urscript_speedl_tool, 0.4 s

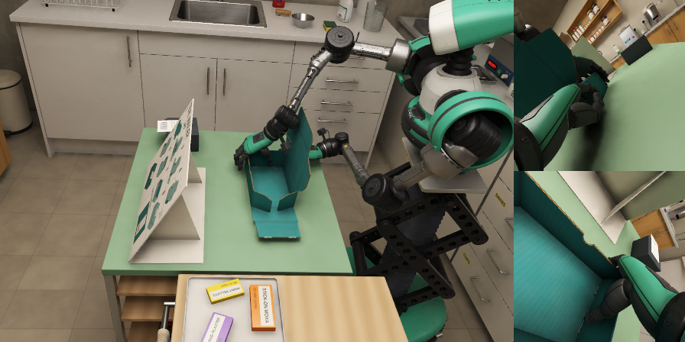R 70 858 1175, 9 97 21, -99 12 -12, 90, tips 11 -6 124, 21 99 125, 4 99 125, -13 99 122, -28 99 105. L 179 888 1215, -59 78 -20, 74 62 25, 0, tips 33 -78 94, 26 -110 121, 5 -41 64, -10 -37 59, -22 -37 54. Base. Camera 1683, 5 60 80, 100 -9 0

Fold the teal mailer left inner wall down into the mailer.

speedl(in_tool([0.012, 0.003, -0.001, 0.00, 0.00, 0.00]), a=5) # right
rq_move(25) # right
set_thumb([0.010, 0.004, 0.003]) # right
set_index([0.000, 0.000, 0.000]) # right
set_middle([0.000, 0.000, 0.000]) # right
set_ring([0.000, 0.000, 0.000]) # right
set_little([0.000, 0.000, 0.000]) # right
speedl(in_tool([0.011, 0.005, -0.005, 0.00, 0.00, 0.00]), a=5) # left
rq_move(255) # left
set_thumb([0.000, 0.000, 0.000]) # left
set_index([0.006, 0.001, 0.002]) # left
set_middle([0.000, 0.000, 0.000]) # left
set_ring([0.000, 0.000, 0.000]) # left
set_little([0.000, 0.000, 0.000]) # left
set_base([0.000, 0.000, 0.000])
